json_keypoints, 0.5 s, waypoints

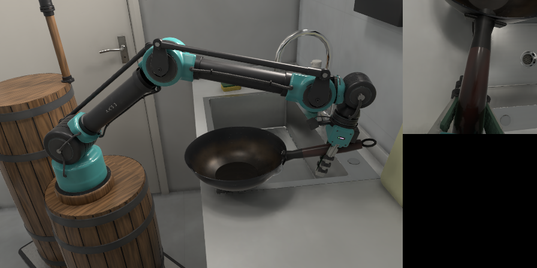R 890 358 870, -22 -12 -97, -50 86 0, 8. Camera 1200 -435 1458, -61 62 -49, 74 67 -8
{"arm": {"points": [916.4, 372.5, 985.7, 897.2, 345.7, 869.5, 883.1, 369.8, 869.6]}}

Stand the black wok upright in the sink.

{"arm": {"points": [860.2, 444.2, 989.9, 820.4, 435.5, 876.5, 821.1, 455.7, 876.5]}}
